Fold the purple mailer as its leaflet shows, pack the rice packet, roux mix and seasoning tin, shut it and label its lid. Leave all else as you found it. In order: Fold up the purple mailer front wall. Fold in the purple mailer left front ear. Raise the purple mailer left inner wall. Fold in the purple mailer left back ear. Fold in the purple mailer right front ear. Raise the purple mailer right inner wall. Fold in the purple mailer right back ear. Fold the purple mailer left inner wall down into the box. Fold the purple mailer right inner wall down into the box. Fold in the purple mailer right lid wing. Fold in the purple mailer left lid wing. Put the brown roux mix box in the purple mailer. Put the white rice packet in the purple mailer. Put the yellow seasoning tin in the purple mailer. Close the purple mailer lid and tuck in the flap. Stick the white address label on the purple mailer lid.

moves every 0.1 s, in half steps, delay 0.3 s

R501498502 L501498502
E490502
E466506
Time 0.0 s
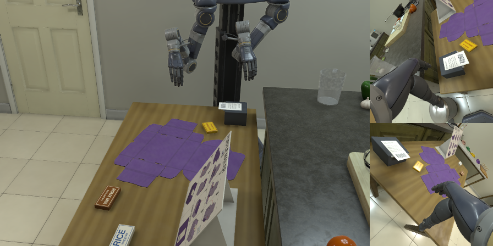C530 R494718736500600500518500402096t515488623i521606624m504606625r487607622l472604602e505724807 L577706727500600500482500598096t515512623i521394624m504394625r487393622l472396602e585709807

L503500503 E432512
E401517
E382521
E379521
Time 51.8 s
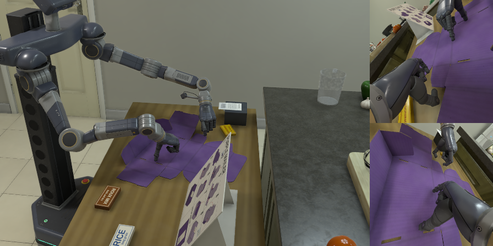C530 R483755615496600506579500561069t516488622i515602625m506543575r490540566l478538560e391719586 L524754656502598483492517598032t516485608i516421609m506457574r490460566l479461560e458700728

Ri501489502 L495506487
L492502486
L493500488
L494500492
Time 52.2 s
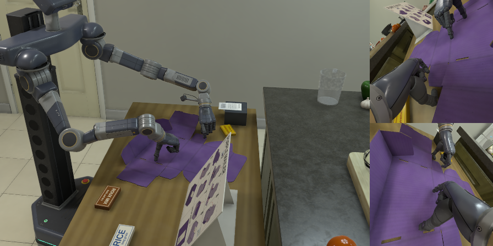C530 R483755615496600506579500561069t516488622i515602625m506543575r490540566l478538560e391719586 L524757655502598483491517598032t516485608i516421609m506457574r490460566l479461560e458701727

hold
L497494493
L496484491
L494474490t502499499
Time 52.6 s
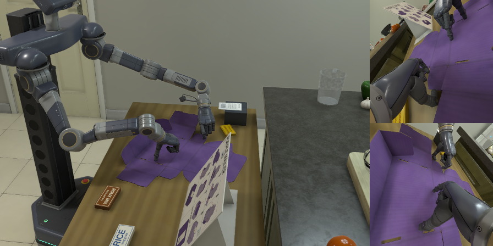C530 R483755615496600506579500561069t516488622i515602624m506543575r490540566l478538560e391719586 L523757654502599483492517598033t515486609i516421609m506457574r490460566l479461560e458701727

L492470486
L491468482
L489466479t503498499
L488470475t504497499
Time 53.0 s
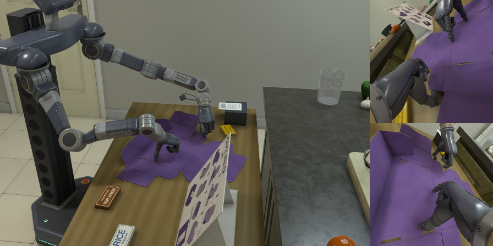C530 R483754615496600506579499561069t516488622i515601625m506543575r490540566l478538560e391719586 L523754653502599483492517598033t514487609i516421609m506457574r490460566l479461560e458701728

L486474471t504497499e506486500
L484478467
L481482465t505498499
L479490459
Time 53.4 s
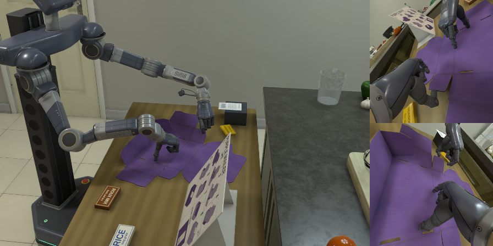C530 R483754615496600507579499561069t517488622i515601625m506543575r490540566l478538560e391719586 L522747650502599483492517598033t514487608i516421609m506457574r490460566l479461560e459699728

L477498455t503496499i501504499
L475510450496500502500t502490499i502512498
L474520448492500501500t500494499i501506498m500500499r500500499l500500499
L477530453487498499500t500487497i502513494m500500497r500500497l500500497
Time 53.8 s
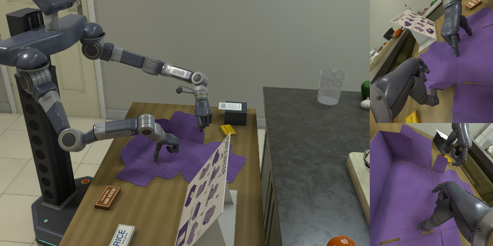C530 R483754615496600507579499561068t517488622i515600625m506543575r490540566l478538560e391719586 L519741644502599483492517598030t516484607i516421609m506457574r490460566l479461560e460696728

L478528457482498499500t501481493i503517491l501500497
Rt500504500i501491502 L480526467486500497500m500500497r500500497
L484528472491500499500t501489497i501509498m500500497r500500497l501499497
Rt499504500 L487532479496500500500t499514506i498489507m500500502r500500502l500500502e494512485
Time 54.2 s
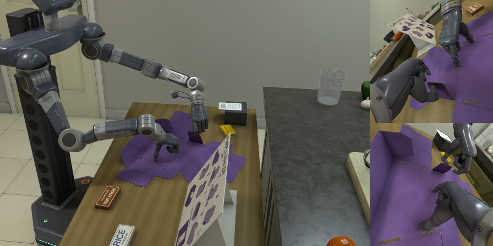C530 R483754615496600507579499561068t518488622i516600625m506543575r490540566l478538560e391719586 L514744633502598478491522597016t517475605i517430606m506456573r490460565l479461559e459699724

Rt500504501 L490534487i497487508m500501503r500499503e495508489
L495532493t499517506l500500504
L495530498t499510503m500500502r500500502
Rt499505501 L497518499m500499502l500500501
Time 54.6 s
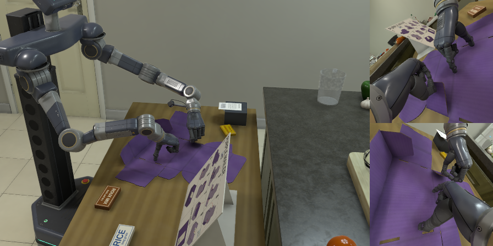C530 R483754615496600507579499561068t518488622i516601625m506543575r490540566l478538560e391719586 L510750627502596471492529595000t518460601i519443602m506457570r490460562l479461556e456705722

L501504502t500504501
L504488509t500503501
L508470519
L514456529t501500500
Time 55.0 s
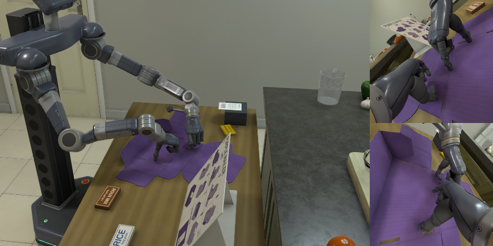C530 R483754615496600507579499561068t518488622i515600625m506543575r490540566l478538560e391719586 L509755626503596471491529595016t517476606i517432608m506457574r490460566l479461560e455707721

Rt498505501 L519456540t501499500
L522466549t500497500
L526478554t500497499
Rt498505501 L525490550t500497499e503490523
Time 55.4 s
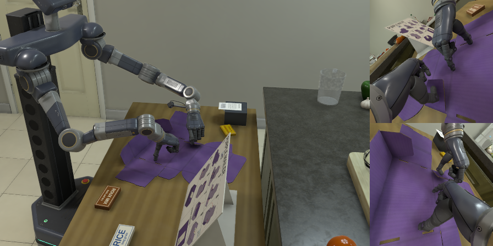C530 R483754615496600507579499561068t518488622i516600625m506543575r490540566l478538560e391719586 L511749630503596471491529595019t517478607i517432608m506456574r490460566l479461560e456705724

Ri501491502 L520498544e503492518
L511502526
Rt497504500
hold
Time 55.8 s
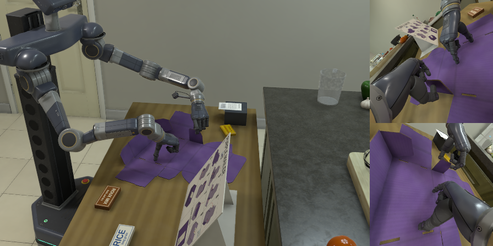C530 R483754615496600507580499561068t517488622i515600625m506543575r490540566l478538560e391719586 L516744641503596471491529595016t517475606i517432608m506456574r490460566l479461560e457703730

hold
Rt497505501
hold
L502502499
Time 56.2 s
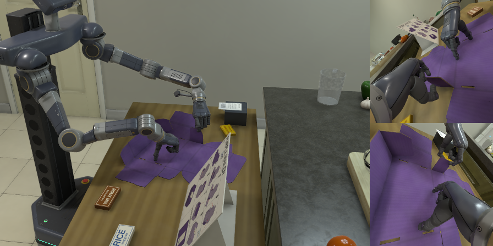C530 R483754615496600507580499561068t517488622i515600625m506543575r490540566l478538560e391719586 L517744644503596471491529595015t517474606i517432608m506456574r490460566l479461560e457703732

Rt496505501
hold
hold
hold
hold
